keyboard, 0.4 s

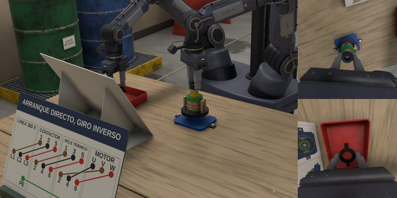R -169 691 1688, 0 100 0, 64 0 77, 53. L 124 607 1471, 0 100 0, -42 0 91, 35. Base. Camera 759, -2 41 91, 100 6 0

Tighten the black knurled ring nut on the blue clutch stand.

R> x8 L> f1 e13 x10
